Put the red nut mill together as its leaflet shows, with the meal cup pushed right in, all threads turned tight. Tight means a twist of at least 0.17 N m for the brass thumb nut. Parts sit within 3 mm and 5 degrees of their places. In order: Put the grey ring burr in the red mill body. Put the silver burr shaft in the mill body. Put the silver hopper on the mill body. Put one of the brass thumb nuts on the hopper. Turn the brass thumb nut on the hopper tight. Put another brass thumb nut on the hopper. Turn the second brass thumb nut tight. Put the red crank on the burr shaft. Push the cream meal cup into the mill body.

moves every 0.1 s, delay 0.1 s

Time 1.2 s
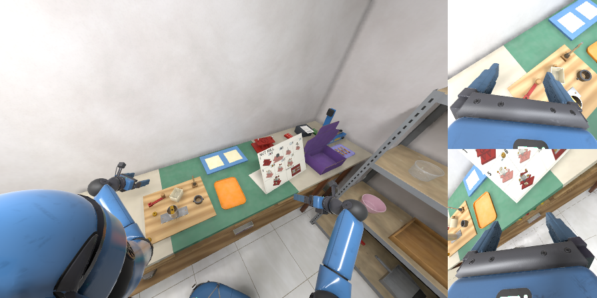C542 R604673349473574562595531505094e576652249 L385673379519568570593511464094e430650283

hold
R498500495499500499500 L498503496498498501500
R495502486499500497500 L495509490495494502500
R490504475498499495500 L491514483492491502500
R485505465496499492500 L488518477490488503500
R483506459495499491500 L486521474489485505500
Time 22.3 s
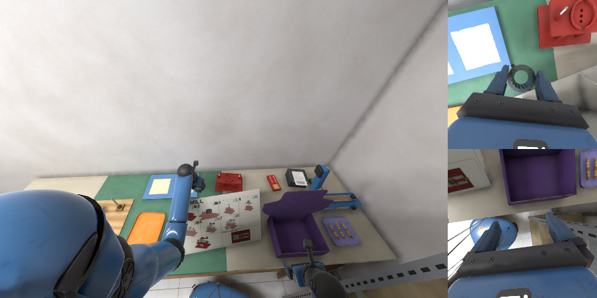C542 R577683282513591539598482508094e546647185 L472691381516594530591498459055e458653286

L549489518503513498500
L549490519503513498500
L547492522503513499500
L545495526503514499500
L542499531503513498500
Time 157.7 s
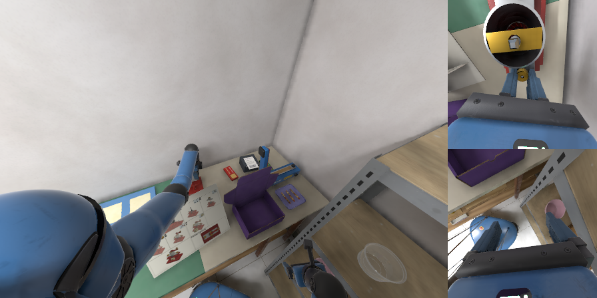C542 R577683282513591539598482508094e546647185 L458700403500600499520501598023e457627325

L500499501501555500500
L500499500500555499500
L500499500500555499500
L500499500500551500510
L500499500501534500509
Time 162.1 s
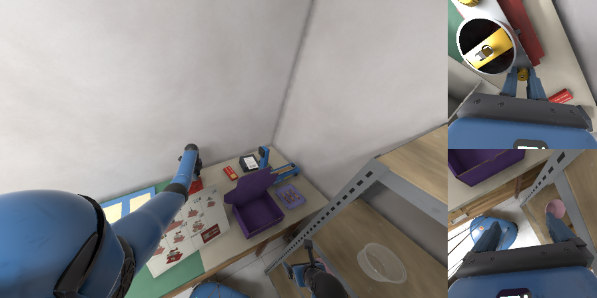C542 R577683282513591539598483508094e546647185 L458700403500600499557501582023e457627325

L500499500500535500500
L500500500500522500500
L500500500500512500500
L500500499500506500500
L500500499500503500500
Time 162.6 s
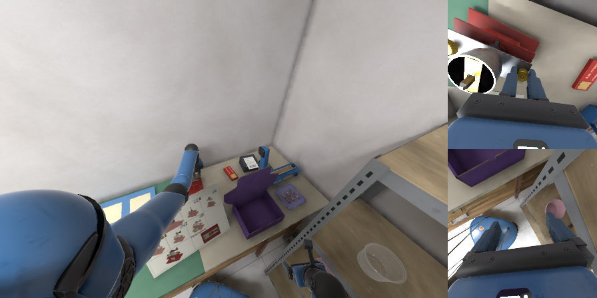C542 R577683282513591539598482508094e546647185 L458700404500600500588500547024e457627325

hold
hold
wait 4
L500500499500506500500
L500500499500512500500
L500500499500516500500
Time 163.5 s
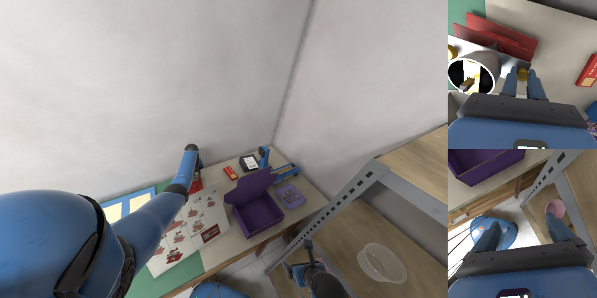C542 R577683282513591539598483508094e546647185 L458700403500600500592500539024e457628324

L500500499500516500500
L500500499500512500500
L499500500500507500500
L499500500499504500500
hold
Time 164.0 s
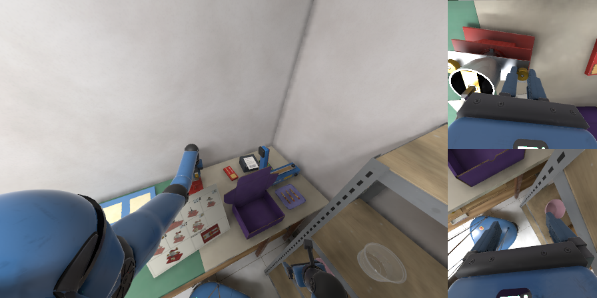C542 R577683282513591539598483508094e546647185 L458700403500600500597500522024e457628325

L500500500500501500500
hold
hold
L499500500500501500510
L499500500500501500508
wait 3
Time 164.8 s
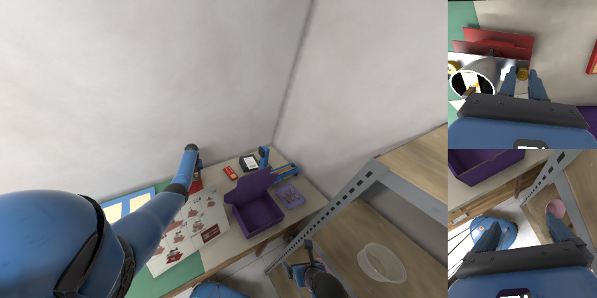C542 R577683282513591539598483508094e546647185 L458700403500600499598500521034e457627325

hold
hold
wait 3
L501499500
hold
hold
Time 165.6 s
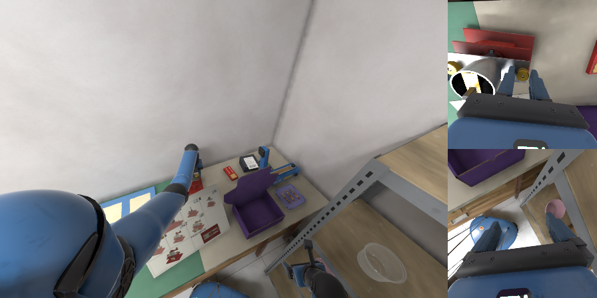C542 R577683282513591539598482508094e546647185 L458700403500600499598500521032e457627325

hold
L500500500500479500500
L500500500500459500500
L500499500500453501500
L500499500500453501500
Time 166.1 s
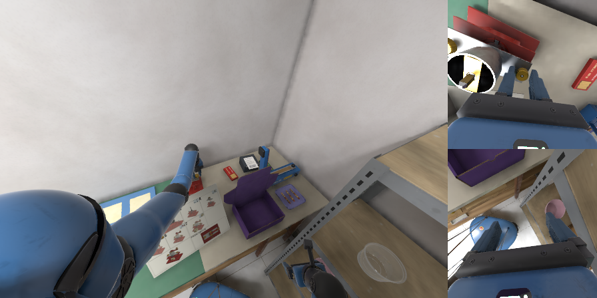C542 R577683282513591539598483508094e546647185 L458700403500600499577500564032e457628325

L500500500500452500500
L500500500500452500500
L500500500500452500500
L500500500500455500481
L500500500500470500500
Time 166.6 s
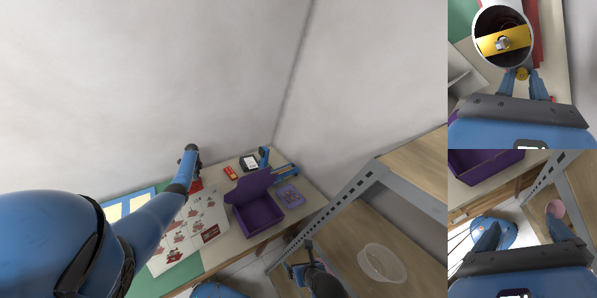C542 R577683282513591539598482508094e546647185 L458700403500600500498500600032e457628325

L500499500500486500500
hold
L500500499
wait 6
L499501500
hold
hold
L499501500500520500500
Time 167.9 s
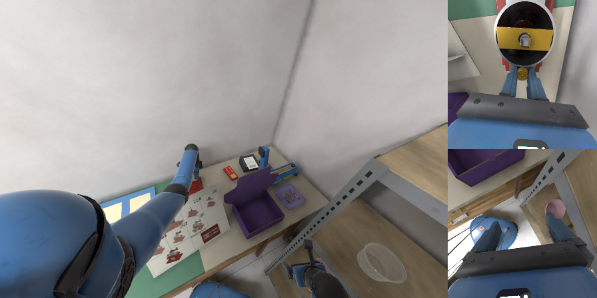C542 R577683282513591539598483508094e546647185 L458700403500600500486500599024e457628325

L499501500500540500500
L500501500500548500500
L500500500500549500500
L500500500500549500500
L500500500500547500500
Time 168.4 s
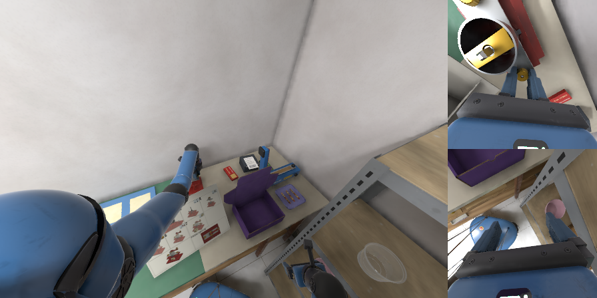C542 R577683282513591539598482508094e546647185 L458700403500600500557500582024e457628325

L500500500500535500500
L500500500500523500500
L500500500500513500500
L500500500500507500500
hold
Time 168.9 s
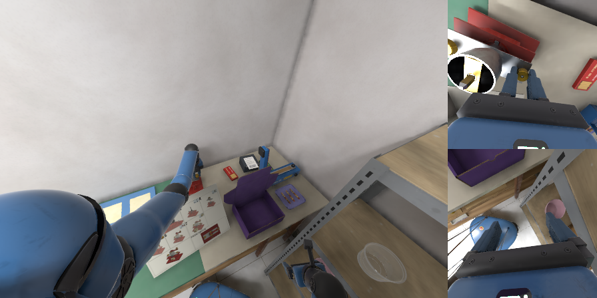C542 R577683282513591539598482508094e546647185 L458700403500600500588500547024e457627325

hold
L500500499500506500500
L500500499500512500500
L500500500500515500500
L500500500500516500500
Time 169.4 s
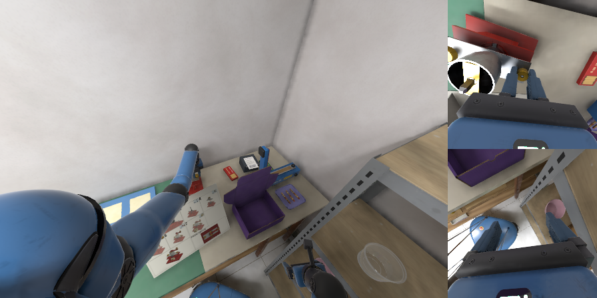C542 R577683282513591539598483508094e546647185 L458700403500600500593500536024e457628325

L500500500500512500500
L500500500500507500500
L500500500500504500500
hold
hold
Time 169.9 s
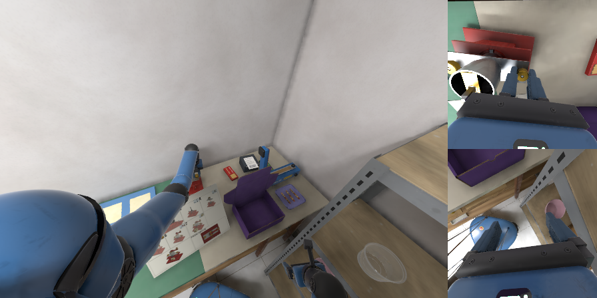C542 R577683282513591539598482508094e546647185 L458700403500600500597500522024e457627325

L500500500500501500510
L500500500500501500508
hold
hold
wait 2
L500495499
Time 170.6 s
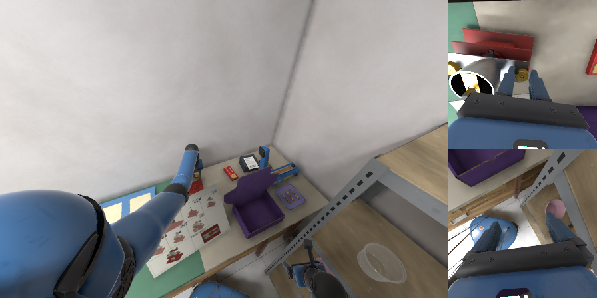C542 R577683282513591539598482508094e546647185 L458700403500600500598500521032e457627325

L500487499
L500481500
L499479500
L498475499501497500500
L497470498503493501500
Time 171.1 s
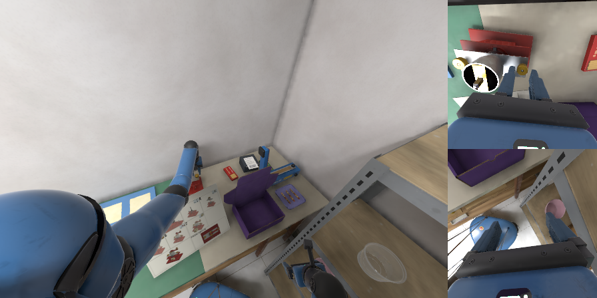C542 R577683282513591539598483508094e546647185 L458691403500600500598500522032e457630323

L495465496506489502500
L493460495508486502500
L489462492508485501500
L485470488509485501500
L480482483509484501500
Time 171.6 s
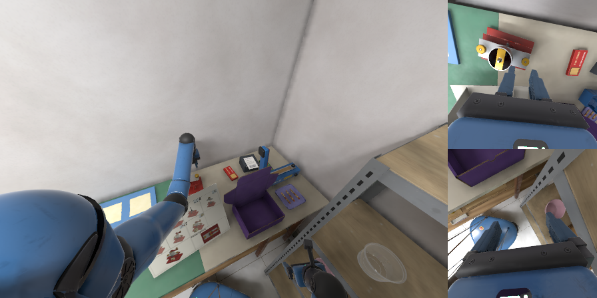C542 R577683282513591539598483508094e546647185 L454672400496599513590498543032e456637315

L475494478509484500500
L471504474509485499500
L468510470510485499500
L467513469510485498500
L467514469510485498500
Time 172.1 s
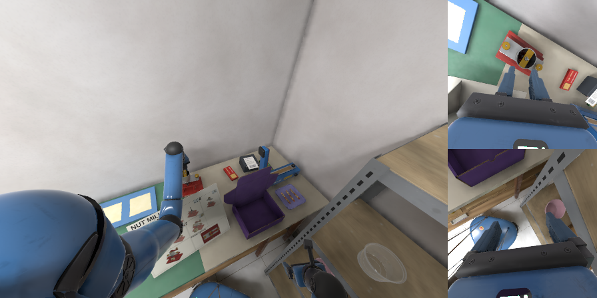C542 R577683282513591539598483508094e546647185 L439671387491595530574486566032e451649294

L467514469510485498500
L467513469510486497500
L471511473509488497500
L478509479507490498500
L487506487505494499500
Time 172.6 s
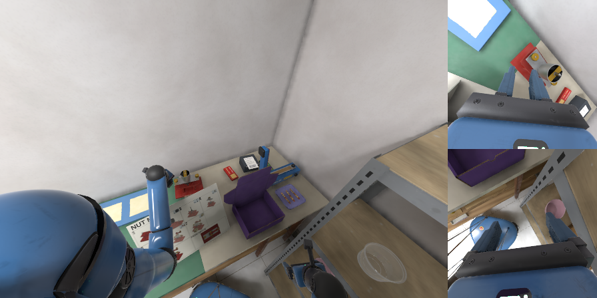C542 R577683282513591539598483508094e546647185 L422678371487589544554469579032e451656273

L495502495
L499500499500499500500
L500500501
hold
B500501500
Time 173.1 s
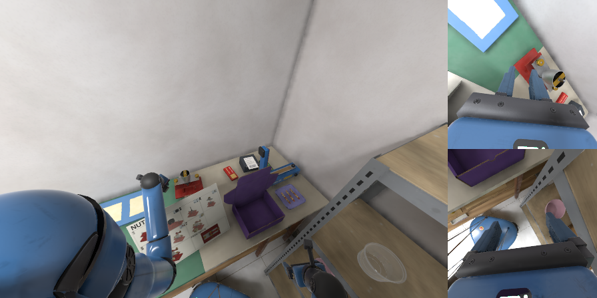C542 R577683282513591539598483508094e546647185 L420679368486588546550466580032e452656271

B498503501
B495506503
B492510504
B489514505
B486517507
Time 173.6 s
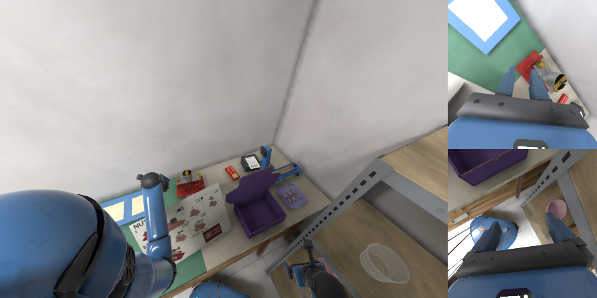C542 R577683282513591539598483508094e544647185 L419679368485588546550467580032e449656270

B484519509
L499500499 B482522509
B480525510
B478528512
B476530513
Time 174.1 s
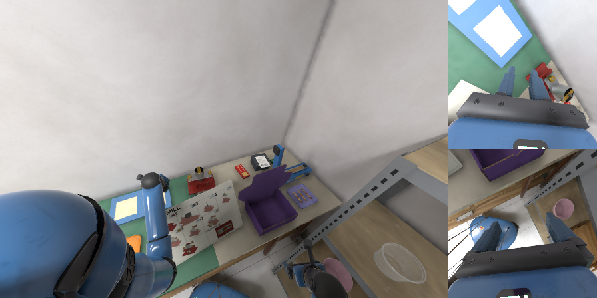C542 R577683282513591539598483508094e544647185 L419679368486588546550467580032e449656270

B474532513
B473534514
B471535515
B470536515
B469538516
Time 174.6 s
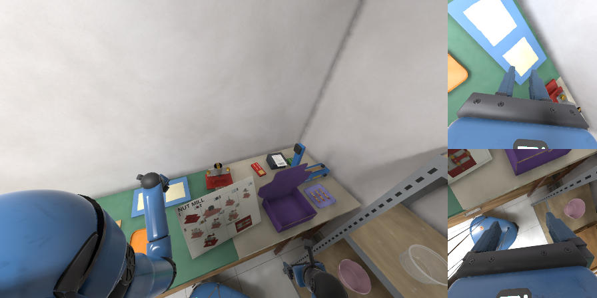C542 R577683282513591539598482508094e546647185 L420679368486588546550467580032e452656270

B469539516
B468539516
B469539517
B469539517
B469538516
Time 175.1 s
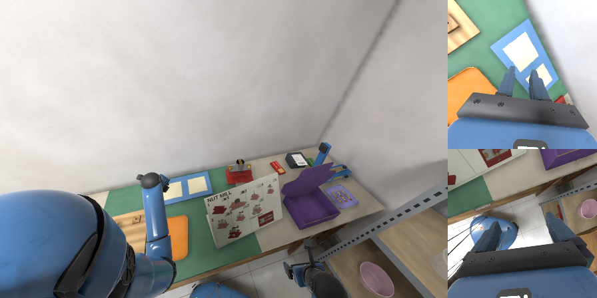C542 R577683282513591539598482508094e544647185 L420679368486588546550467580032e449656269

B469537516
B470536515
B471536515
B473534514
B475532513
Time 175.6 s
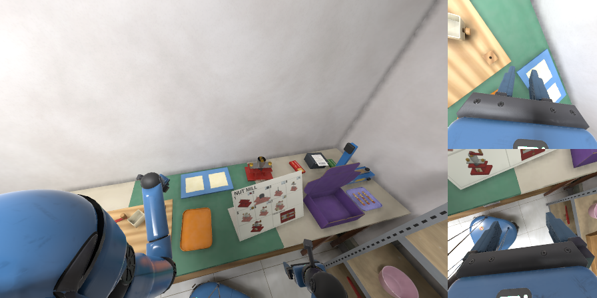C542 R577683282513591539598482508094e544647185 L420679369486588546550467580032e449656270

B476530512
B477528512
B480525511
B482522509
B484519508
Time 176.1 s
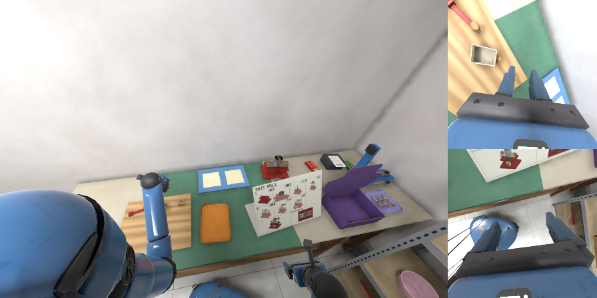C542 R577683282513591539598482508094e547647185 L420679368486588546550466580032e452656271

B487516507
B490513506
B492510504
B495507502
hold
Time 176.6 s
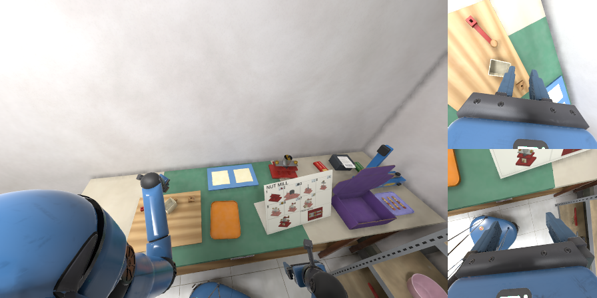C542 R577683282513591539598482508094e546647185 L420679368486588546550466580032e452656271

hold
hold
hold
hold
hold
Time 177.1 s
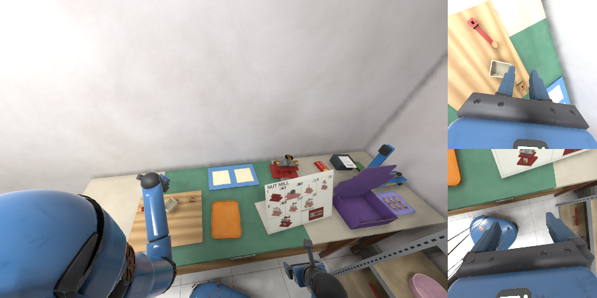C542 R577683282513591539598483508094e545647185 L420679368486588546550467580032e451656270

L491506498498496498514
L484512496495491497500
L478516494493487496500
L474520493492484496500
L471521493492482496500
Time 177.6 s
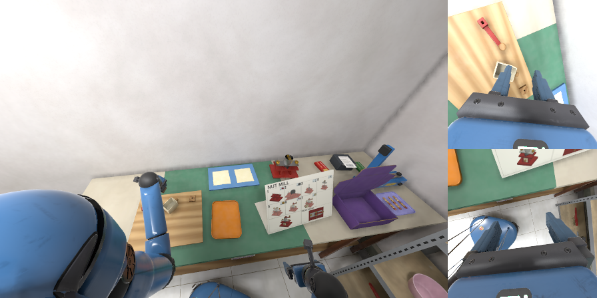C542 R577683282513591539598483508094e546647185 L412685366484592536536471589046e449655275

L471521492492482497500
L471521492492482498500
L471521492492482498500
L471520492492482499500
L471520493492482500500
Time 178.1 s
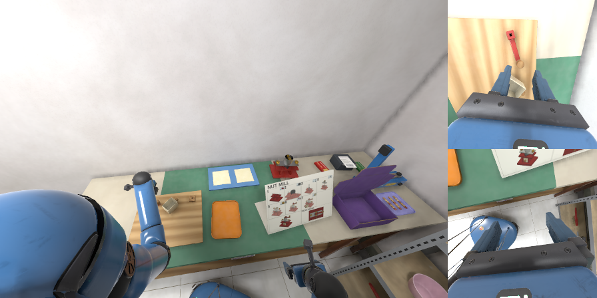C542 R577683282513591539598483508094e546647185 L396697362480597516502484599046e443652284

L471520493492482501500
L472520492492482502500
L474521493493484502500
L477521494495486502500
L485519496497491502500
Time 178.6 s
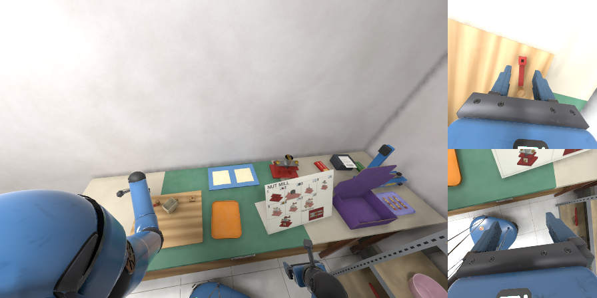C542 R577683282513591539598483508094e546647185 L381709358477597494470498595046e434647294

L493517498498496501500
L499510499
L500502500
hold
hold
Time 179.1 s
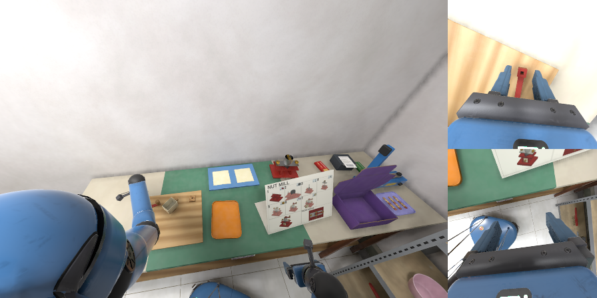C542 R577683282513591539598483508094e546647185 L378715358476597490464500593046e433645296

hold
L500508500
L500516500
L500519500
L500517501
